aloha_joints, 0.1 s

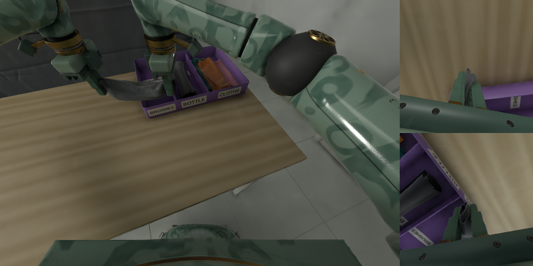R joints 109 -10 -79 56 129 -124 20, 570 92 114, -1 2 -100, -100 2 1, 16. L joints 112 54 -85 95 135 -122 -7, 568 308 115, 1 0 -100, 100 -2 1, 7. Torso joints 165. Base. Head 0 57. Camera 220 0 401, 54 0 -84, 0 -100 0
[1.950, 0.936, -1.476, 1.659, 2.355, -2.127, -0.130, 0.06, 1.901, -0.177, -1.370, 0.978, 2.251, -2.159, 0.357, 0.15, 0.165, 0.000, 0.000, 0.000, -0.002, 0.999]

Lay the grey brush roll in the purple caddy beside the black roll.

[1.951, 0.937, -1.476, 1.662, 2.355, -2.128, -0.129, 0.07, 1.902, -0.176, -1.371, 0.982, 2.252, -2.159, 0.360, 0.08, 0.165, 0.002, -0.005, -0.011, -0.005, 0.998]
